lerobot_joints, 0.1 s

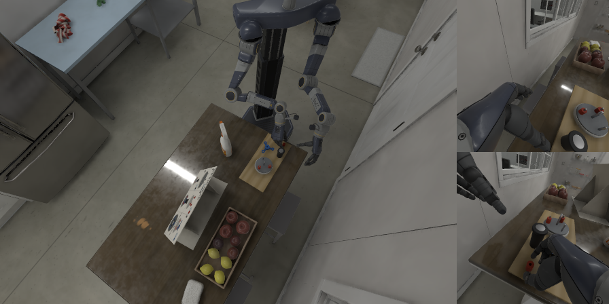R joints 42 37 -94 92 -4 -73 110, 531 -105 36, 29 31 -91, 74 -67 0, 18, tips 15 23 124, 15 70 125, 7 43 74, -10 40 66, -21 39 59. L joints -29 50 28 54 4 -63 21, 663 -53 133, -6 -61 -79, -99 -8 14, 96, tips 15 12 123, 21 -106 124, 4 -106 125, -13 -107 122, -28 -104 102. Torso joints 737. Base. Camera 1100 -509 1425, -40 4 -92, 22 97 -6
{"right_j1.pos": 42.0, "right_j2.pos": 37.2, "right_j3.pos": -93.7, "right_j4.pos": 92.3, "right_j5.pos": -4.1, "right_j6.pos": -72.9, "right_j7.pos": 109.7, "right_grip.pos": 19, "right_thumb_x.pos": 14.9, "right_thumb_y.pos": 23.4, "right_thumb_z.pos": 124.3, "right_index_x.pos": 14.8, "right_index_y.pos": 70.5, "right_index_z.pos": 125.0, "right_middle_x.pos": 6.5, "right_middle_y.pos": 43.0, "right_middle_z.pos": 74.1, "right_ring_x.pos": -9.6, "right_ring_y.pos": 39.9, "right_ring_z.pos": 65.6, "right_little_x.pos": -21.0, "right_little_y.pos": 39.5, "right_little_z.pos": 59.3, "left_j1.pos": -28.5, "left_j2.pos": 49.6, "left_j3.pos": 27.9, "left_j4.pos": 54.5, "left_j5.pos": 4.1, "left_j6.pos": -62.7, "left_j7.pos": 21.4, "left_grip.pos": 100, "left_thumb_x.pos": 15.1, "left_thumb_y.pos": 12.0, "left_thumb_z.pos": 123.1, "left_index_x.pos": 21.1, "left_index_y.pos": -105.7, "left_index_z.pos": 124.2, "left_middle_x.pos": 4.0, "left_middle_y.pos": -106.2, "left_middle_z.pos": 125.3, "left_ring_x.pos": -12.5, "left_ring_y.pos": -106.9, "left_ring_z.pos": 121.5, "left_little_x.pos": -28.1, "left_little_y.pos": -104.4, "left_little_z.pos": 102.2, "t1.pos": 736.8, "forward.pos": 0.0, "left.pos": 0.0, "turn_left.pos": 0.0}

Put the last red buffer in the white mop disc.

{"right_j1.pos": 42.2, "right_j2.pos": 37.2, "right_j3.pos": -94.8, "right_j4.pos": 91.0, "right_j5.pos": -4.6, "right_j6.pos": -71.5, "right_j7.pos": 111.0, "right_grip.pos": 19, "right_thumb_x.pos": 15.0, "right_thumb_y.pos": 23.4, "right_thumb_z.pos": 124.3, "right_index_x.pos": 14.7, "right_index_y.pos": 70.1, "right_index_z.pos": 124.9, "right_middle_x.pos": 6.5, "right_middle_y.pos": 43.2, "right_middle_z.pos": 74.4, "right_ring_x.pos": -9.7, "right_ring_y.pos": 39.9, "right_ring_z.pos": 65.2, "right_little_x.pos": -20.7, "right_little_y.pos": 39.5, "right_little_z.pos": 59.3, "left_j1.pos": -28.5, "left_j2.pos": 49.6, "left_j3.pos": 27.9, "left_j4.pos": 54.4, "left_j5.pos": 4.1, "left_j6.pos": -62.6, "left_j7.pos": 21.4, "left_grip.pos": 100, "left_thumb_x.pos": 15.0, "left_thumb_y.pos": 12.0, "left_thumb_z.pos": 123.1, "left_index_x.pos": 21.1, "left_index_y.pos": -105.6, "left_index_z.pos": 124.2, "left_middle_x.pos": 4.0, "left_middle_y.pos": -106.2, "left_middle_z.pos": 125.3, "left_ring_x.pos": -12.6, "left_ring_y.pos": -106.9, "left_ring_z.pos": 121.5, "left_little_x.pos": -28.2, "left_little_y.pos": -104.3, "left_little_z.pos": 102.2, "t1.pos": 737.1, "forward.pos": 0.1, "left.pos": 0.0, "turn_left.pos": 0.0}
